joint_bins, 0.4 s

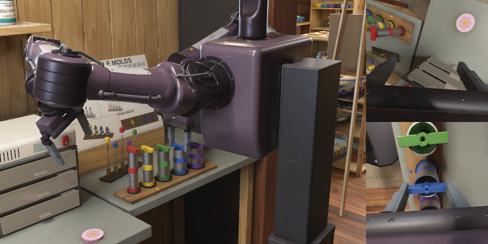R joints 113 36 -125 116 -64 8 -99, 419 -152 113, 0 0 -100, 100 -9 0, 63. L joints 141 75 -134 113 -74 32 137, 424 289 239, 2 -41 -91, -13 90 -41, 110. Torso joints 809. Base. Camera -532 1008 654, 60 -75 -29, -78 -63 -1

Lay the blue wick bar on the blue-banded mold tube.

128 129 128 128 128 128 127 173 128 128 128 128 128 128 128 255 128 128 128 128
